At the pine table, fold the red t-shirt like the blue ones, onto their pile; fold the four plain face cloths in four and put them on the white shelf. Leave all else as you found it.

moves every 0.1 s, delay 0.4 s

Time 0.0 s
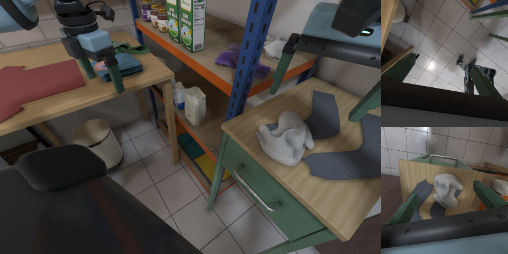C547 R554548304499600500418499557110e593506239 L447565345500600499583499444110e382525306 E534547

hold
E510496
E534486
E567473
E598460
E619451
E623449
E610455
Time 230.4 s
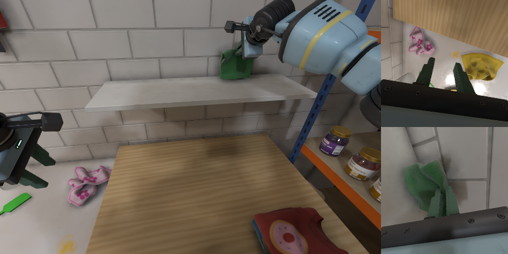C534 R549535419489550586494413549008e588530306 L425575309495595529517530406039e370553253 E491534

R503512480496500499500
R503512481496500499500
R503514482496500499500
R503515484495500499500
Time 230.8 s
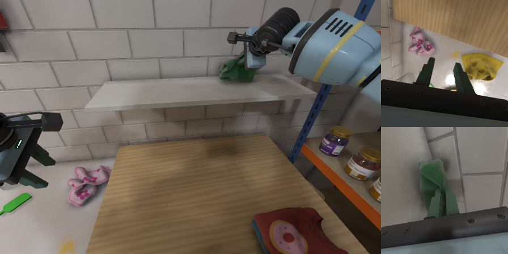C534 R551542411489552585494415552008e598532304 L425575309495595529517530406039e370553253 E491534

R502515487495500500500
R501515490496500500500
R501515492496499499500
R501514494495499499500
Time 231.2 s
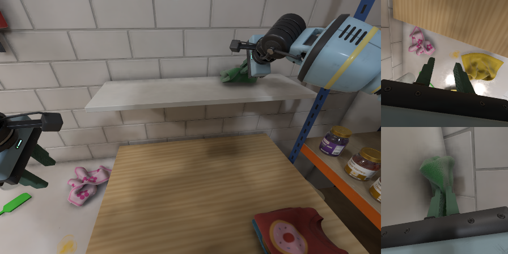C534 R552547402490557582493418557008e605534301 L425575309495595529517530406039e370553253 E491534

R501515495495500499500
R501515497495500499500
R501510498
hold
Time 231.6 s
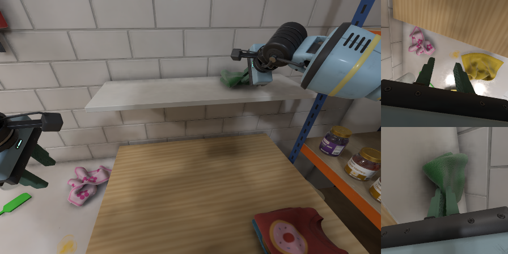C534 R552554398490562578492421561008e608536300 L425575309495595529517530406039e370553253 E491534

hold
R500502501
R500502501499501500507
R500500502
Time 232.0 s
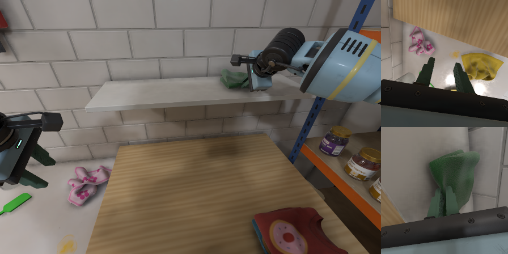C534 R553558397490565575492424565008e609537300 L425575310494595529517530406039e370553253 E491534

R500497503499500500508
R499496503
R499497503500500500506
R500496503
R500497501
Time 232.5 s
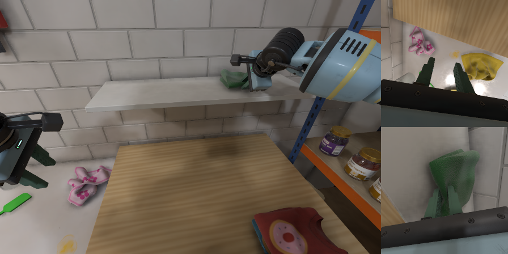C534 R553558397491566575492425565015e608537300 L425575309494595529517530406039e370553253 E491534

R501495495499500500500
R502495489497500499500
R503493486497500499500
R502490485496500500500
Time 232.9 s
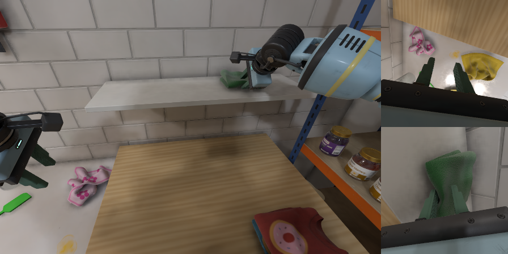C534 R552557398491566574492425566028e607536300 L425575309494595529517530406039e370553253 E491534

R502486485496500500500
R502484487496500499500e501488496
R502483491497500499500e498488498
R501482497498500500500e496490499
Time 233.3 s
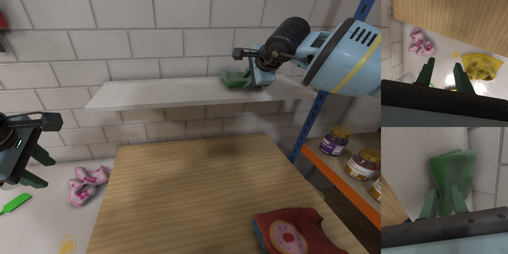C534 R553554393491569572492428568028e608535299 L425575309494595529517530406039e370553253 E491534

R499481502499500500500
R499483504
R498484507
R499486508
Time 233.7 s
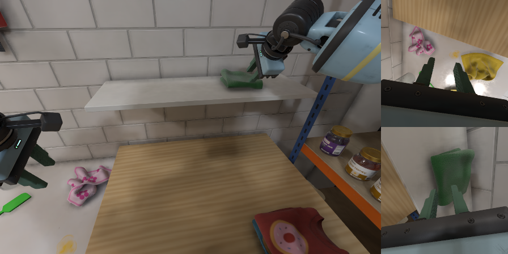C534 R554546388492573568491431572028e609530297 L425575309494595529517530406039e370553253 E491534

R499492505
R500497502
hold
hold
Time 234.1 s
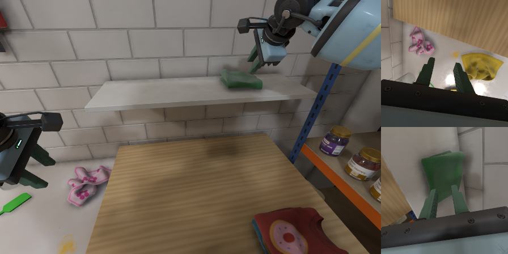C534 R553539391492573568491432573028e605527298 L425575309494595529517530406039e370553253 E491534

R499500502500503504500
R498500504500507507497
R497500505500508508500
R497500505500508509500
R497500505501509509500
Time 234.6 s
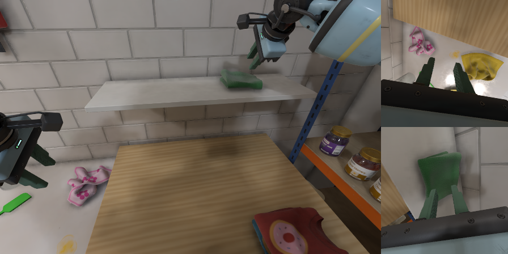C534 R553538392492573568491432573028e603526299 L425575309494595529517530406039e370553253 E491534

R497501505501509509500
R496501506500509510500
R496500507500510511497
R496500508500511511497
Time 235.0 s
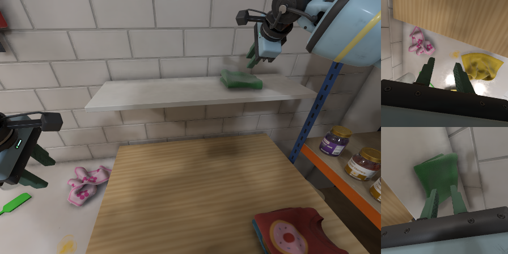C534 R553537393491572569505432573025e602526300 L425575309494595529517530406039e370553253 E491534

R497501508501511511500
R496501508501512512500
R496501508500512513500
R495500509500512513500
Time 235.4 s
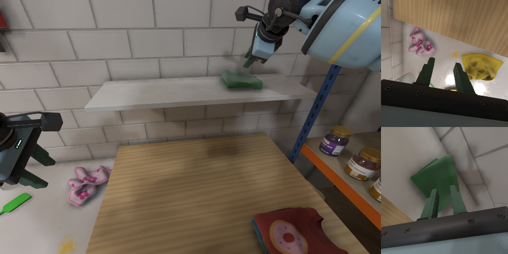C534 R551538396490570571528434570022e601527301 L425575309494595529517530406039e370553253 E491534

R496500510501512513497
R496501510501512514500
R495502510501512514500
R495502510500512514500
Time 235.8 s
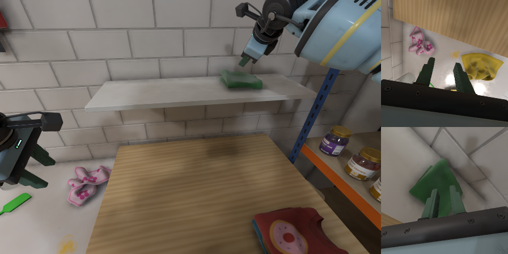C534 R549538400490568573551441562022e598528303 L425575309494595529517530406039e370553253 E491534

R495502510500511514500
R496503509501510513500
R496504509501510513500
R496504510501510513500
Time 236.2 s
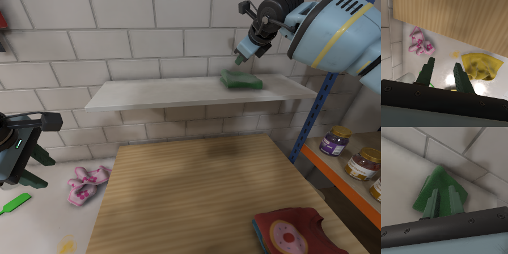C534 R547539404490565575573453550019e595530304 L425575309494595529517530406039e370553253 E491534

R496503509501509512497
R496504509500508511500
R497504509500508510500
R497504508500508510500
